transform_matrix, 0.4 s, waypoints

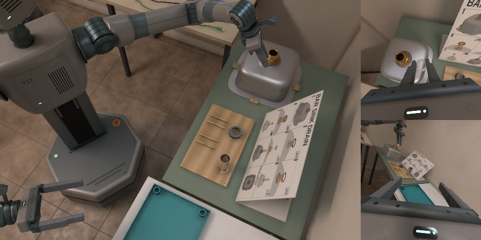R 564 -85 244, 33 93 -14, 88 -25 41, 128. L 441 761 212, 31 37 -88, 79 -61 2, 32. Base. Camera 967 46 1194, -43 25 -87, 54 84 -2
right matrix: -0.346 0.878 0.330 0.564 0.256 -0.250 0.934 -0.085 0.903 0.408 -0.138 0.244; gripper: 0.128
left matrix: 0.525 0.794 0.308 0.441 0.701 -0.608 0.373 0.761 0.483 0.020 -0.875 0.212; gripper: 0.032
base: 0.000 0.000 0.000

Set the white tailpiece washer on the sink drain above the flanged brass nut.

right matrix: -0.347 0.878 0.331 0.564 0.256 -0.251 0.934 -0.085 0.902 0.408 -0.137 0.244
left matrix: 0.418 0.876 0.242 0.405 0.766 -0.483 0.424 0.851 0.488 0.009 -0.873 0.205; gripper: 0.027
